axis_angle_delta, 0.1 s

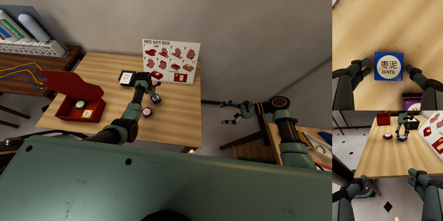R 440 -293 152, 2 81 -59, 100 -2 1, 90, tips 0 -54 146, 12 53 147, -12 53 147. L 586 147 32, 12 -17 -98, -81 -58 0, 77, tips 0 49 146, 12 -47 147, -12 -45 147. Base. Camera 117 6 738, 46 6 -89, 12 -99 0

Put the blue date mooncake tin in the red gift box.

right position: 0.0 0.0 0.0; gripper: 9.0; thumb: 0.0 0.0 0.0; index: 0.0 0.0 0.0; middle: 0.0 0.1 0.0
left position: 0.0 0.0 -0.9; rotation: -0.10 -0.97 0.24 0.2; gripper: 7.0; thumb: 0.0 -0.3 0.0; index: 0.0 0.5 0.0; middle: 0.0 0.5 0.0
base: 0.0 0.0 0.0
